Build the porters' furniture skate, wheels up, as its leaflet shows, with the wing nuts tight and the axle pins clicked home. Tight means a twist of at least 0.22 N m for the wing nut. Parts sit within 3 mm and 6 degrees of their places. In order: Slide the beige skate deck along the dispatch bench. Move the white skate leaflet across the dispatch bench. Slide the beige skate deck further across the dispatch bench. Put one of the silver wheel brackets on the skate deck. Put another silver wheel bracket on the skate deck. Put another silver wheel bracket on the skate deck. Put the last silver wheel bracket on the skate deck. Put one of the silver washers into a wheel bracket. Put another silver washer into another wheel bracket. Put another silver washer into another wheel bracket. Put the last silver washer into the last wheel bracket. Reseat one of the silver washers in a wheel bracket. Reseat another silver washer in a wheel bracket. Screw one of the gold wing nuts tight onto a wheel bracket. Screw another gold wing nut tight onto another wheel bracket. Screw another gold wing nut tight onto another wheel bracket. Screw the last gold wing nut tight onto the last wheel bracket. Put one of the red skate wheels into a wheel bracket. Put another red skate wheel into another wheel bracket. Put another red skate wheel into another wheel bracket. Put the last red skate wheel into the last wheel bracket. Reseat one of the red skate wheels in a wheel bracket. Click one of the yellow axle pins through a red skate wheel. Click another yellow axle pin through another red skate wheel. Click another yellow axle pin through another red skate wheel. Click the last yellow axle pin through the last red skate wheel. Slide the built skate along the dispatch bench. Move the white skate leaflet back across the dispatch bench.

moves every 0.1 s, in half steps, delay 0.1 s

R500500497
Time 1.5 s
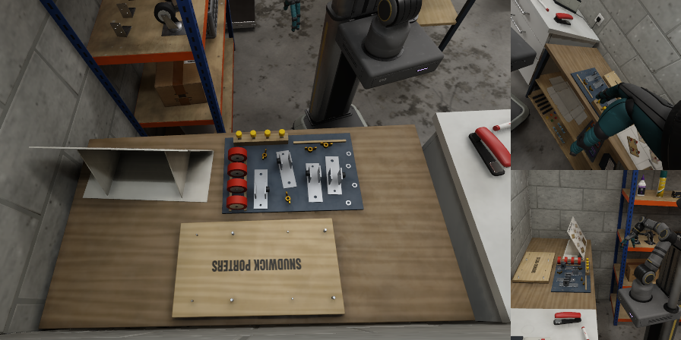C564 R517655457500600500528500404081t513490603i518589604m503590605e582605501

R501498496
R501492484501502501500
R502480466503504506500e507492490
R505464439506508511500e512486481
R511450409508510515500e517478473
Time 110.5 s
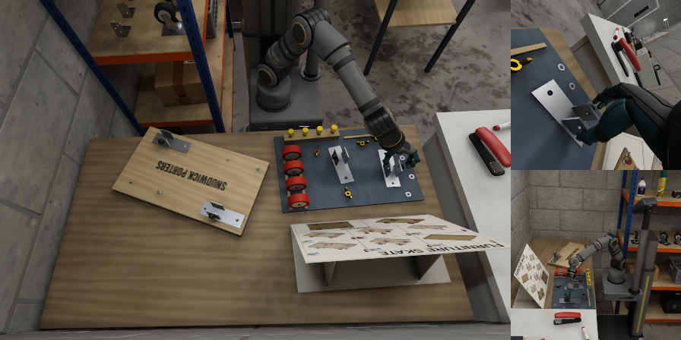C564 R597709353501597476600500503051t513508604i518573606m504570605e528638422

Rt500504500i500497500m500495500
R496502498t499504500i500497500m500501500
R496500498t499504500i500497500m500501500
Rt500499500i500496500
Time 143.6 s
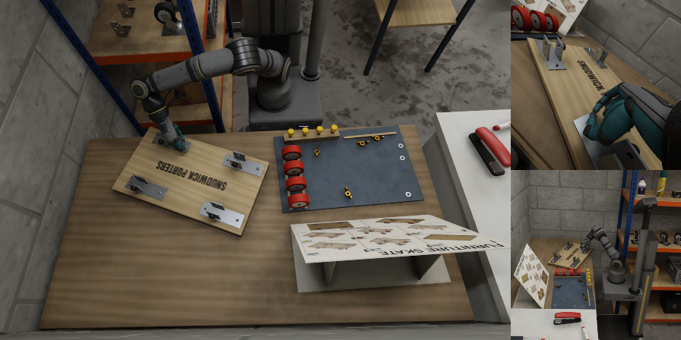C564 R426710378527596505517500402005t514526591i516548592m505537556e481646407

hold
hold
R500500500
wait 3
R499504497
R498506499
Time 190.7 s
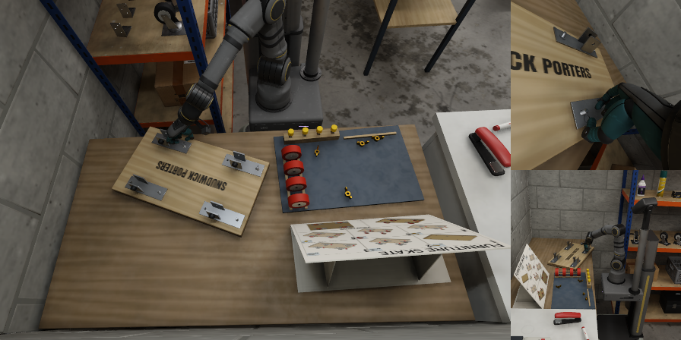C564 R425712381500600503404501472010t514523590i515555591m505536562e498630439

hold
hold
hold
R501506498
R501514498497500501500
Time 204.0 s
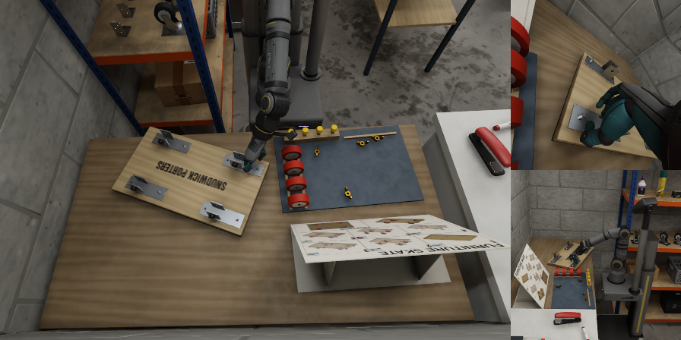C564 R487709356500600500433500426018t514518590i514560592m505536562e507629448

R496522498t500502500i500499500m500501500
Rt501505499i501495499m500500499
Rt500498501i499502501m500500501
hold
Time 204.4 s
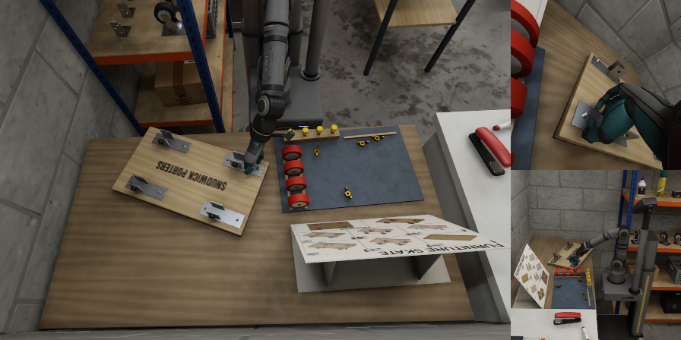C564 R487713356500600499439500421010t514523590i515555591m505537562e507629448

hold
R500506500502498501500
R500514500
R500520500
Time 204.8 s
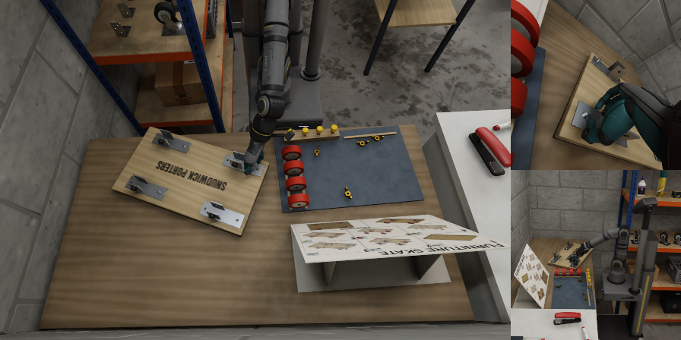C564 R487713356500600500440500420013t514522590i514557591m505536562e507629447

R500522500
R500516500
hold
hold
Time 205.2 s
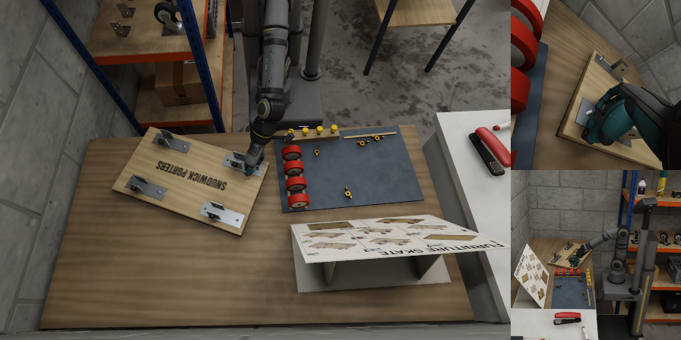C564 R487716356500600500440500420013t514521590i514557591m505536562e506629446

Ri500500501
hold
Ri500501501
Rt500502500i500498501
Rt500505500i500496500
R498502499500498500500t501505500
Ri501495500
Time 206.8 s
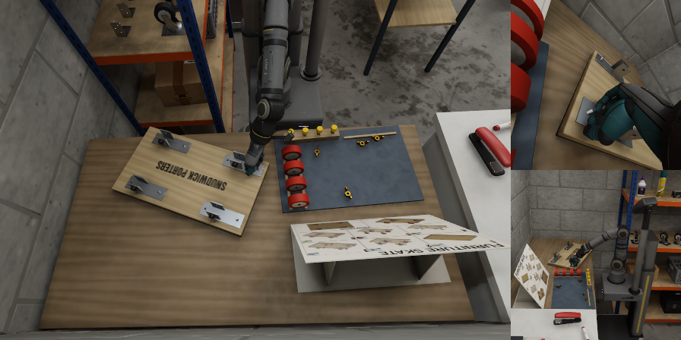C564 R487716356500600500441500419005t515526590i515550591m505537559e506629446

Rm500500497
R501494498
R501486498
R501478498
R500474500499500497500
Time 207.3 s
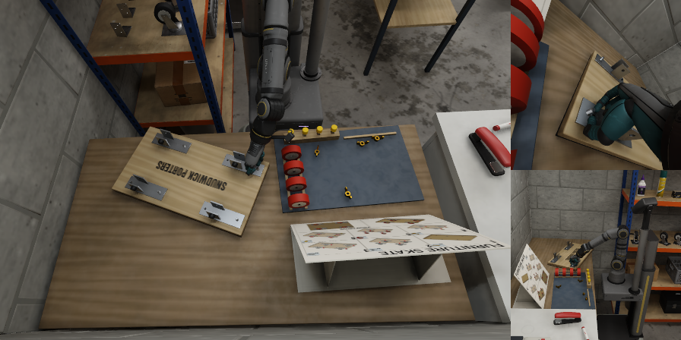C564 R487715356500600500441500419004t515526590i515549591m505537556e506629447

R502474496491500486500
R505478494483500473500
R506486492474500464500
R506494492473500461500
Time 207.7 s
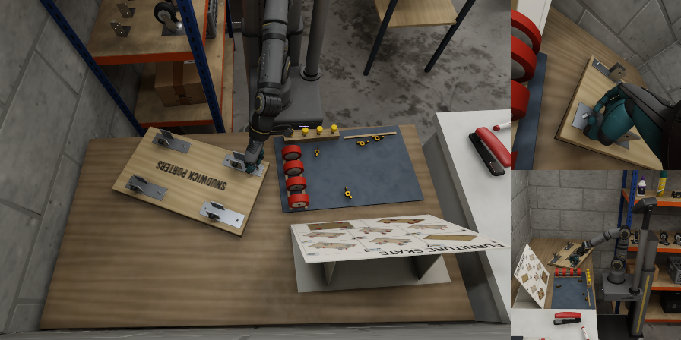C564 R488711356510599493441500419004t514526590i515549591m505537556e506629450

R504498493479502471500
hold
hold
hold
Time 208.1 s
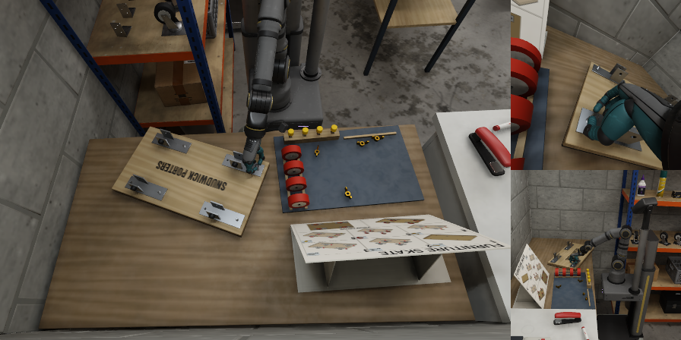C564 R489711354522596484440500420004t514526590i515549591m505537556e505629452

R499500497498500499500
hold
hold
R500500500
R498500499
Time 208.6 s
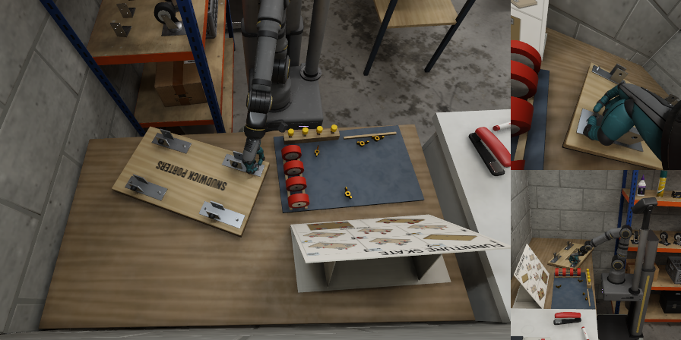C564 R489711354522596484440500420004t514526590i515549591m505537556e505629452

R496496491t501504499
R491494479
R486494466
R484496458
R481498454
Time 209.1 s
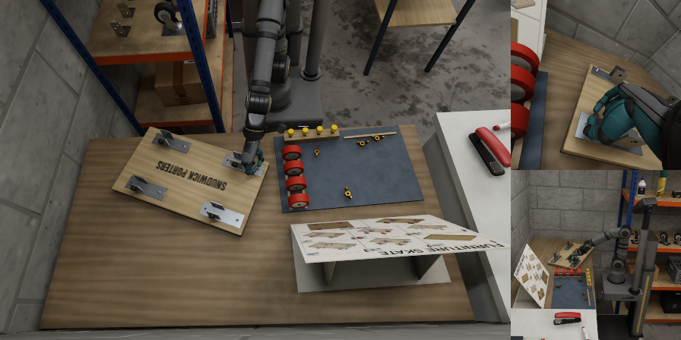C564 R488710351522596484440500420004t515526591i515549591m505537556e504629449

R479500453
R479500453
R480504456
R483512464
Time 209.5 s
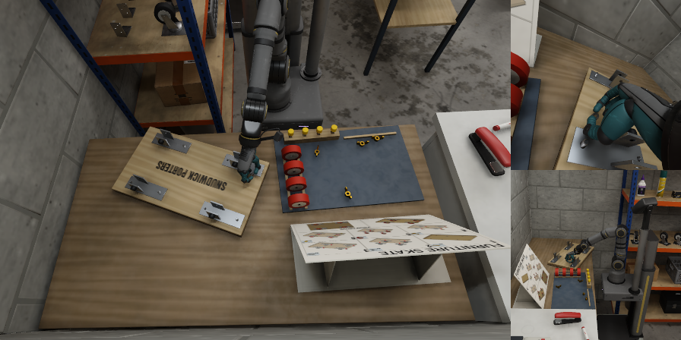C564 R485710345522596484440500420004t515526591i515549591m505537556e503629441

R488520476
R493526487
R494526495
R496524500503500504500
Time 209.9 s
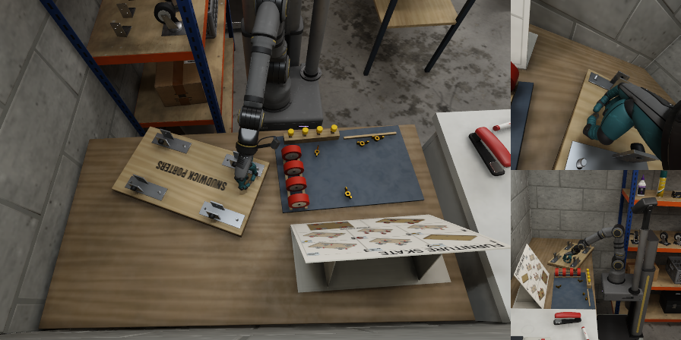C564 R483713341522596484440500420004t515526591i515549591m505537556e502629437

R495520502505500507500
R497514501512500515500
R497510501516500522500
R498508499520500526500
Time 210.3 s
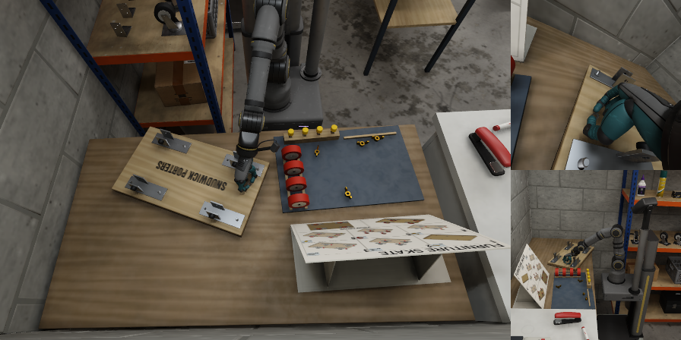C564 R482716341518598487440500420004t515526591i515549591m505537556e502630435

R498504499519500528500
R499502497518500525500
R499502497514500521500
R499502497509500514500
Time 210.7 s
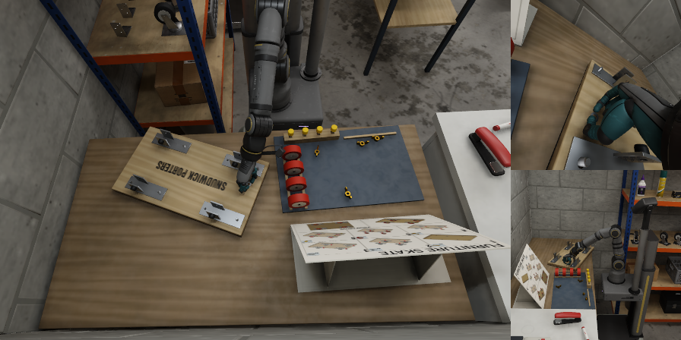C564 R482717342505600497440501420004t515526591i515549592m505537556e503630432

hold
R498500499
hold
hold
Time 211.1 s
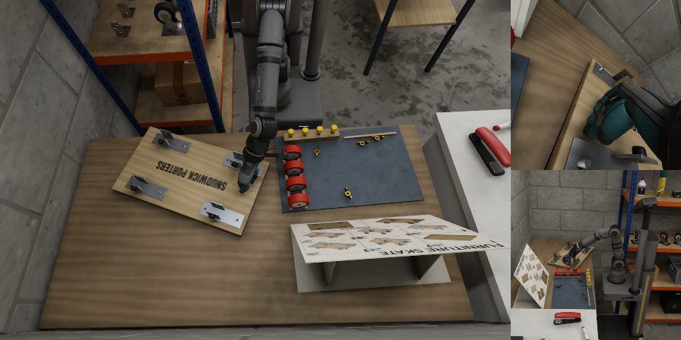C564 R482717342500600500440500420004t515526591i515549591m505537556e503630431

R498492499
R498484499
R500476500
R500470500
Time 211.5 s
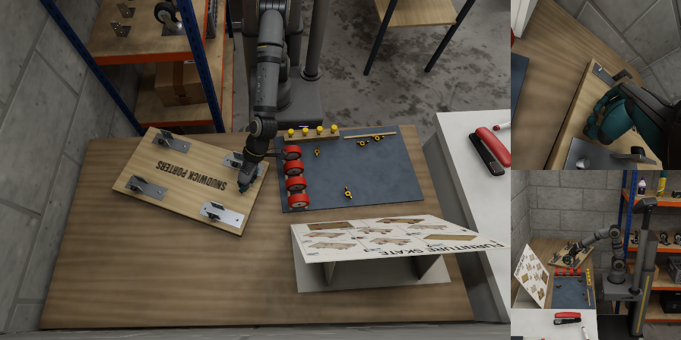C564 R482716342500600500440500420004t515526591i515549591m505537556e503630432

R501468503500502500500
R502466505498504499500
R508474515494512495500
R515484528489520487500
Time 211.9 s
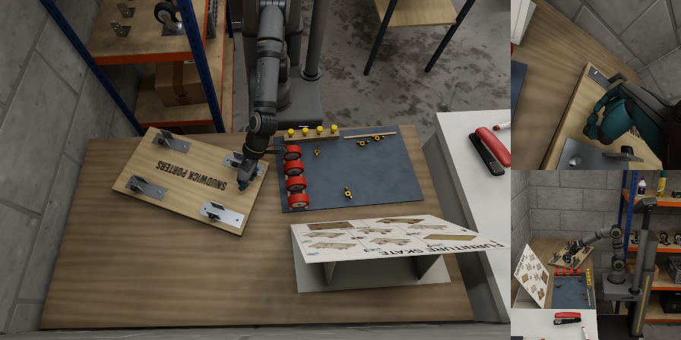C564 R482711342500600499439500420004t515526591i515549591m505537556e503630436

R518494539484528483500
R522498545481530481500
R523500546479532480500
R523502546479532480500
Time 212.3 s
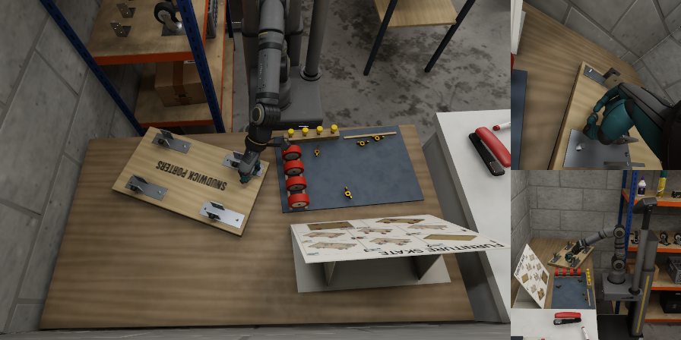C564 R485710347507599492431499428004t515526591i515549591m505537556e503629441

R520506540482528482500
R516510533486522484500
R511510522492516489500
R505506512
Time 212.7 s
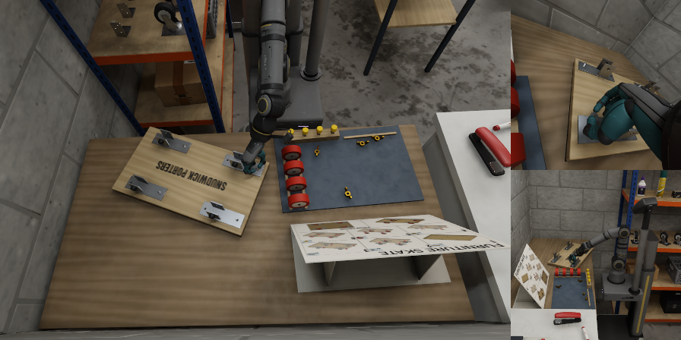C564 R488710353515597479420500440004t515526591i515549591m505537556e504629450

hold
hold
R498500499500500500500
hold
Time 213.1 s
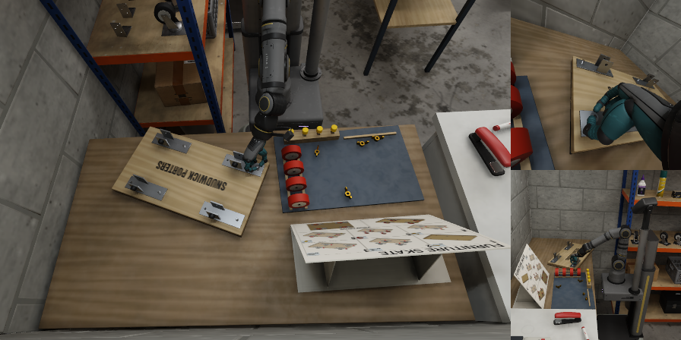C564 R489711354516596478418500442004t515526591i515549591m505537556e504629451

hold
R500502500
R501506503
R501508503
R500508500
R501506498
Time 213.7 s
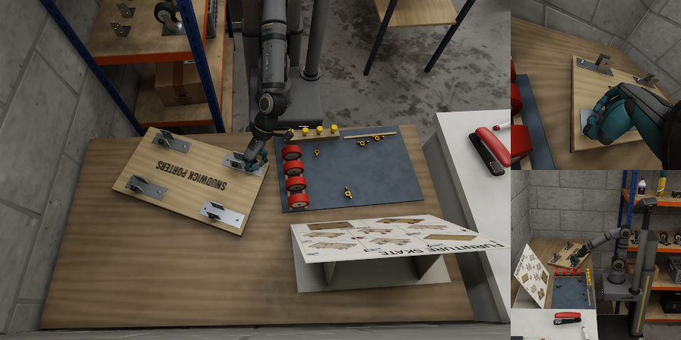C564 R489712355516596478418500442004t515526591i515549591m505537556e504629450

R502504496
R503504495
hold
R500504496
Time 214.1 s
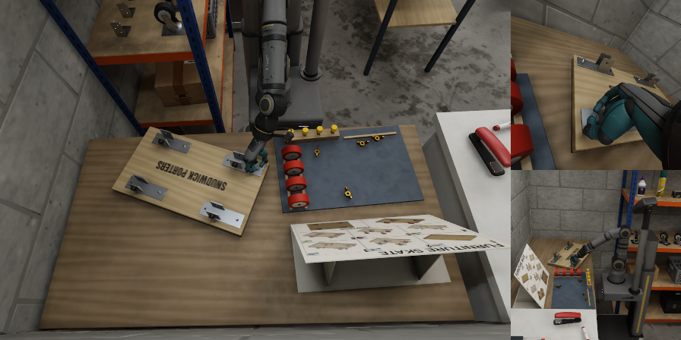C564 R489712354516596478418500442004t515526591i515550592m505537556e504629450

R499504497
hold
hold
hold
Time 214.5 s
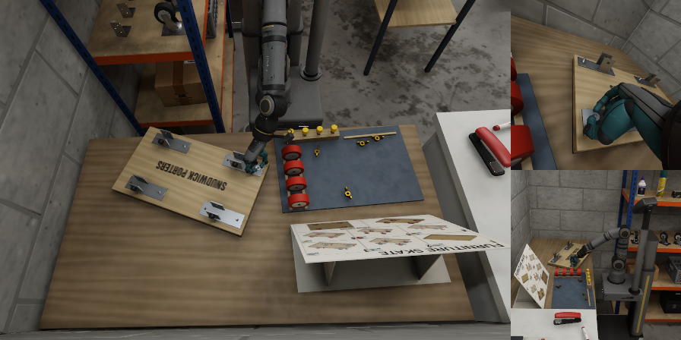C564 R489713354516596478418500442004t515527591i515550592m505537556e504629449

hold
R499500502
hold
R498502504
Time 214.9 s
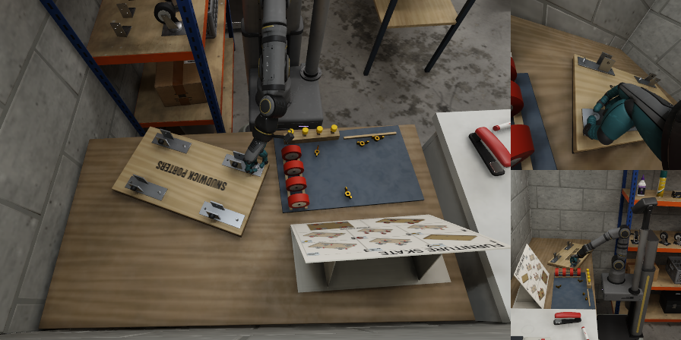C564 R489713354516596478418500442004t515527591i515550592m505537556e504629449

hold
hold
R500504500
hold
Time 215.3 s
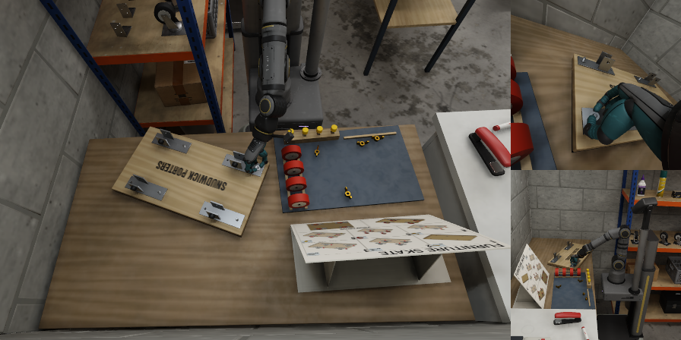C564 R489713354516596478418500442004t515527591i515550592m505537556e504629450

hold
hold
hold
R500502500
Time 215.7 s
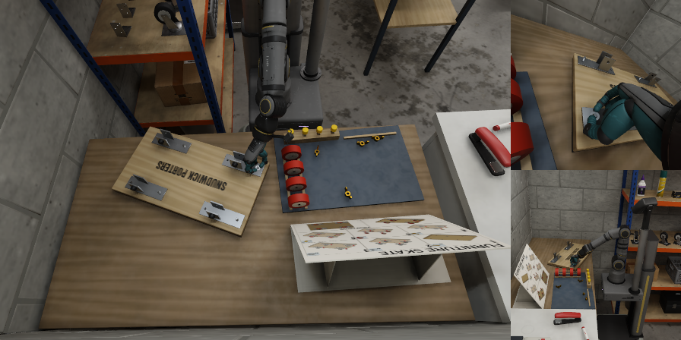C564 R489714354516596478418500442004t515527591i515550592m505537556e504629449

R500504500
R501506498
R501508498
R499508497
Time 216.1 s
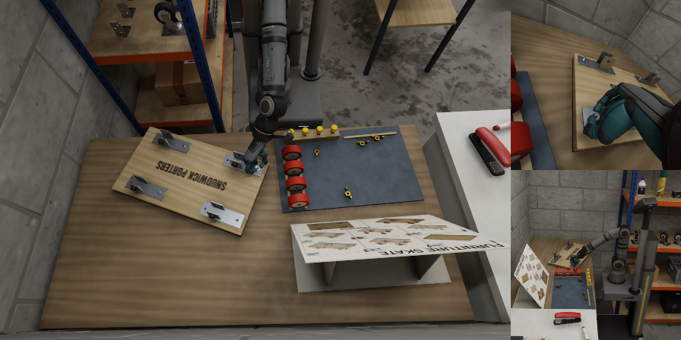C564 R489714354516596478418500442004t515527591i515550592m505537556e504629449

R498506499
R498504499
hold
hold
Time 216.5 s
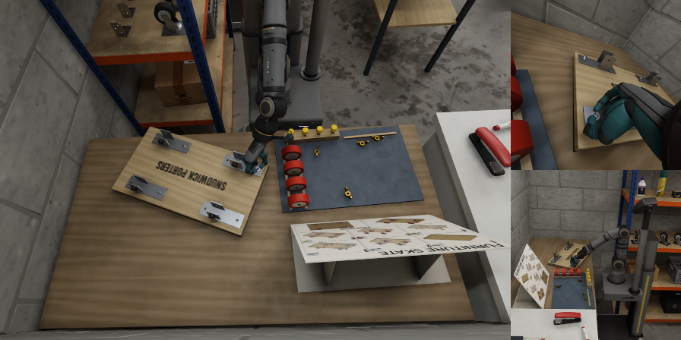C564 R489715354516596478418500442004t515527591i515550592m505537556e504629448

Rt500502499i501497499
Rt500501500i500499500
Rt500499500i500501500
Ri500502500
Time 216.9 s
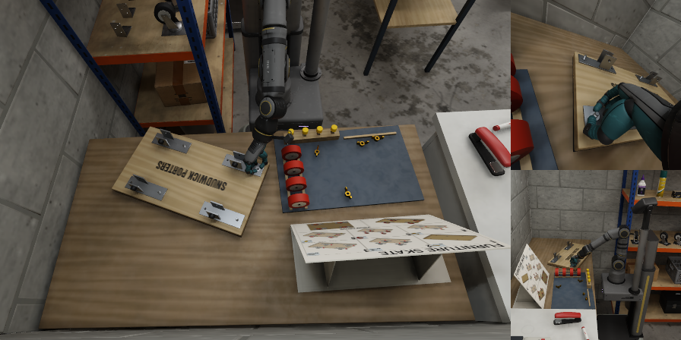C564 R489715354516596478418500442004t515527591i515550592m505537556e504629448

Rt500497500i500503500
R500496500t499494500i499507500m500500502
R499478497t499493501i499508500m500500504
R499454497t499495500m500500505
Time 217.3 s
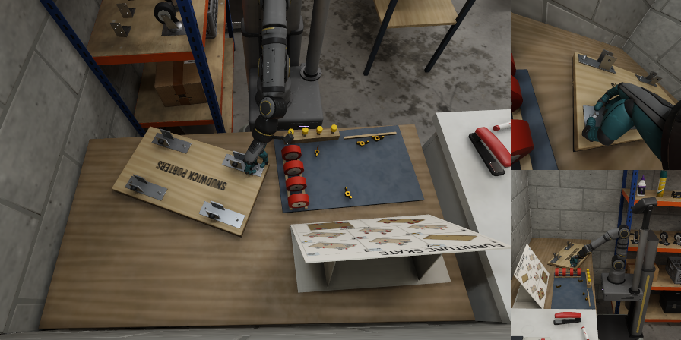C564 R489715354516596478418500442011t515523591i515555592m505536557e504629448

R498426499
R500412500t500500499m500500502
R502428501m500500501
hold
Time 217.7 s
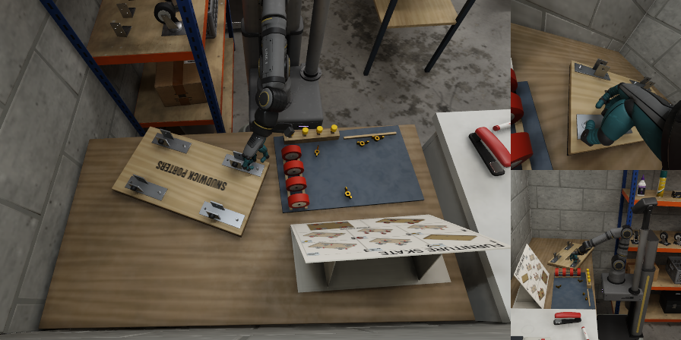C564 R489705354516596478418500443016t514520591i514560592m505536562e504629453

Rm500500501
hold
R498498499
hold
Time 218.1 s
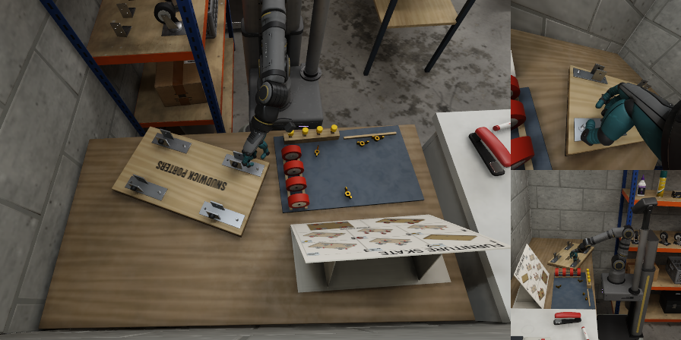C564 R489701354516596478418500442016t514520590i514560592m505536562e504630456

hold
Rt500498503i500503504m500500503
Rt500490510i500512511m499503518
Rt501478513i503522512m499521535
Rt501475510i504524507m500541537
Rt500481503i505513502m501548523
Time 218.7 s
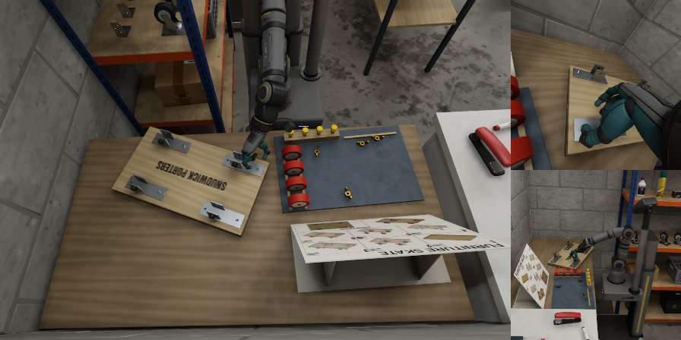C564 R489701354516596478418500442034t514510600i514573603m504540583e504630456

Rt498491500i504505500m501531507
Rt498495499i502502500m501517500
hold
hold
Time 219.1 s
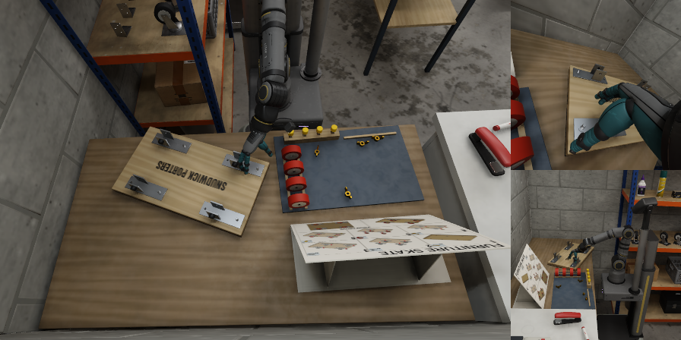C564 R489701354516596478418500442081t513491604i520588605m505586605e504630456

R525474491502504501500t500502501i500497501m500497500
R558450480505508503500t500508501i500492500m500491500
R600446469509512505500t500512501i500489500m500488500
R634460459512516506500t500511501i500491500m500488500
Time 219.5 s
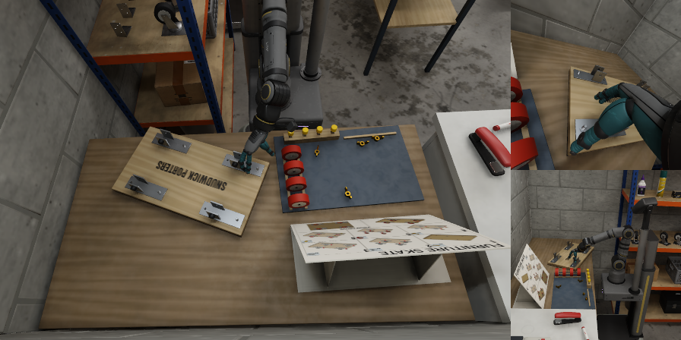C564 R492698354515596478418500443080t513492604i520583606m506585605e504630455

R657480454516518508500t500509501i501490500m500488500
R670492451516518508500t500505499i500490500m500490500
R674498449516520508500t500503498i500497500m500495500
R674500449516520508500t500506499i500497500m500497500
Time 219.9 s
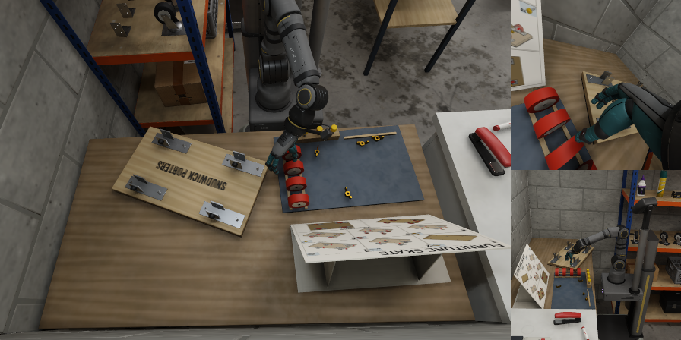C564 R516693346509599486412501452051t513505605i520568606m506569605e507630437

R674502449516520508500t500501500i500497500m500497500
R670510451516520508500t500515499i499489499m500490498
R659540455516518508500t500504500i500499500m500499500
R640572460514516507500t500511499i500497499m500497499
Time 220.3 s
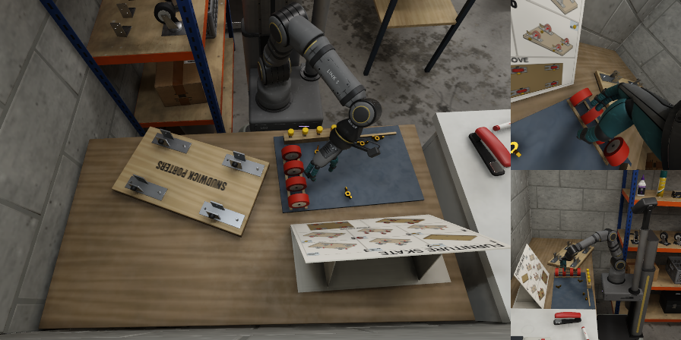C564 R542694339503600494408500461036t513514605i519562605m506562605e518639413

R605598471511512506500t500497500i501505500m500504501
R569604480505508503500
R537580490
R516548495501502498500i500501500
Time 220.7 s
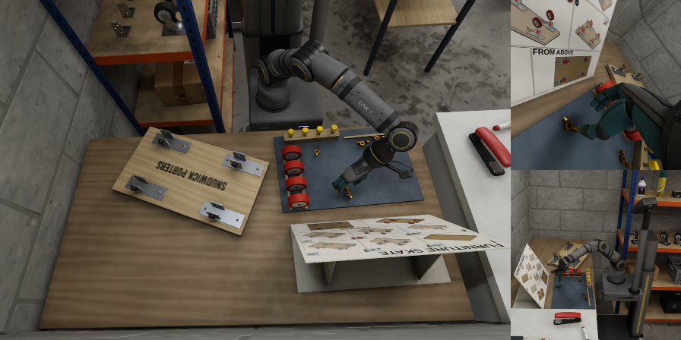C564 R558707334499600500405499468040t513514604i520566605m506565605e529652402

Rm500501500
hold
hold
hold
